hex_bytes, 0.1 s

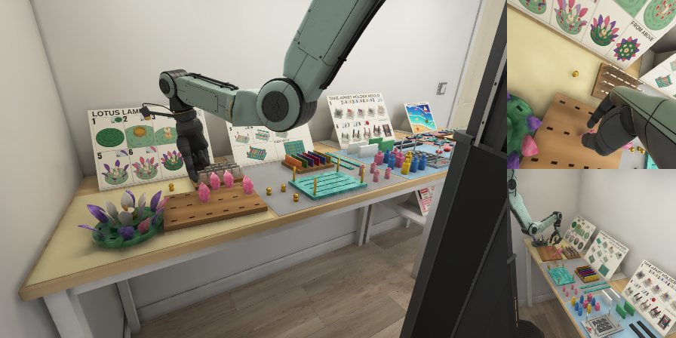R -184 265 653, 20 79 -57, 2 58 81, 4, tips 20 40 149, 21 73 151, 8 52 90, -14 49 80. Base. Camera 357, -1 36 93, 100 2 0

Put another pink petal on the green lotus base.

7D48108477D777778DF7E800800800800800800800800800800800800800800800
